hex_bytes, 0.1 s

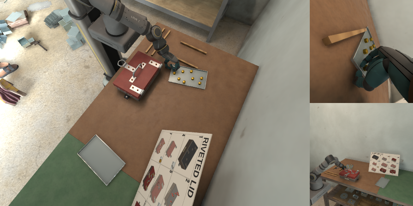R 86 701 460, -4 93 -35, 93 -10 -35, 5, tips 14 27 90, 15 53 92, 6 36 62. Base. Camera 702, -1 94 35, 100 1 0

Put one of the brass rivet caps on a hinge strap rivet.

7CE82578C800800800F34800800800800800800800800800800800800
